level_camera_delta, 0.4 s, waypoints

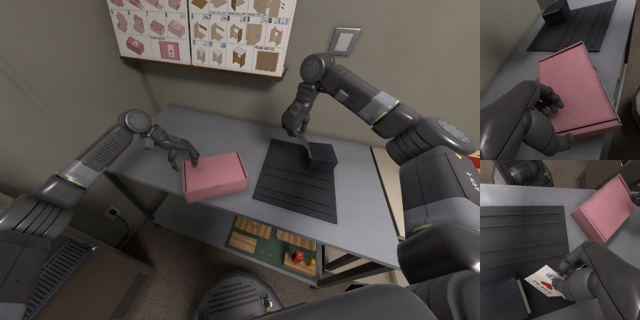R 231 366 481, 46 84 27, -75 54 -39, 0, tips 15 43 124, 20 54 125, 4 53 125, -12 48 121, -27 68 109. L -203 464 399, 1 98 -17, -88 -8 -46, 45, tips 15 -17 124, 21 -77 125, 4 -77 125, -13 -78 121, -28 -80 109. Base. Head -12 44. Camera 1381, 1 73 68, 100 -1 0

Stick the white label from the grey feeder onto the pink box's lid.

R397503473505447492501t501515494i500490496m500496498r500500500l501500500 L500500500500500500501t500500500i500500500m500500500r500500500l500500500 B500500500
